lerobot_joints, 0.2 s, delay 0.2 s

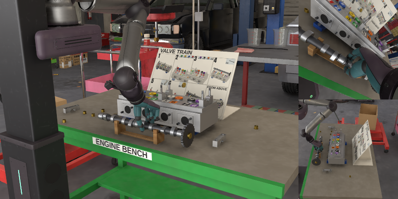R joints 7 101 -32 122 -24 -86 22, 271 -157 46, 0 0 -100, 100 -1 0, 16, tips 16 35 122, 24 68 125, 6 64 124, -10 40 62, -21 39 56. Torso joints 917. Base. Camera -714 -904 499, 78 57 -27, 58 -81 -3
{"j1.pos": 6.7, "j2.pos": 100.9, "j3.pos": -32.2, "j4.pos": 121.7, "j5.pos": -24.4, "j6.pos": -86.4, "j7.pos": 22.4, "grip.pos": 17, "thumb_x.pos": 15.8, "thumb_y.pos": 34.6, "thumb_z.pos": 122.3, "index_x.pos": 23.6, "index_y.pos": 67.8, "index_z.pos": 125.1, "middle_x.pos": 6.3, "middle_y.pos": 64.3, "middle_z.pos": 123.6, "ring_x.pos": -9.7, "ring_y.pos": 39.9, "ring_z.pos": 61.5, "little_x.pos": -20.7, "little_y.pos": 39.1, "little_z.pos": 55.8, "t1.pos": 916.5, "forward.pos": 0.0, "left.pos": 0.0, "turn_left.pos": 0.0}

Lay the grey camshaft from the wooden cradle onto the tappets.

{"j1.pos": 6.3, "j2.pos": 99.1, "j3.pos": -33.4, "j4.pos": 124.0, "j5.pos": -25.7, "j6.pos": -87.3, "j7.pos": 22.7, "grip.pos": 2, "thumb_x.pos": 17.9, "thumb_y.pos": 57.6, "thumb_z.pos": 112.8, "index_x.pos": 21.6, "index_y.pos": 50.5, "index_z.pos": 120.1, "middle_x.pos": 5.8, "middle_y.pos": 51.3, "middle_z.pos": 119.4, "ring_x.pos": -9.7, "ring_y.pos": 39.9, "ring_z.pos": 58.6, "little_x.pos": -20.6, "little_y.pos": 39.2, "little_z.pos": 52.8, "t1.pos": 917.0, "forward.pos": -0.2, "left.pos": 0.0, "turn_left.pos": 0.0}
